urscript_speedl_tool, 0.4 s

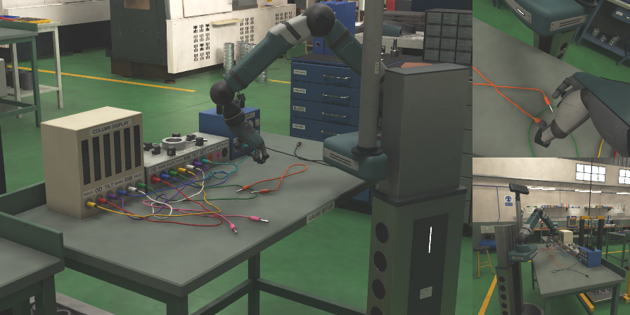R 44 655 2219, -5 88 47, 76 33 -55, 34, tips 16 12 114, 16 79 112, 7 43 74. Base. Camera 767, 0 28 96, 100 0 0

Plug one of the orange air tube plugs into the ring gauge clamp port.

speedl(in_tool([-0.006, -0.003, 0.011, 0.19, 0.34, 1.20]), a=5)
rq_move(211)
set_thumb([0.002, 0.023, -0.004])
set_index([0.001, -0.018, 0.001])
set_middle([0.000, 0.000, 0.000])
set_base([0.000, 0.000, 0.000])
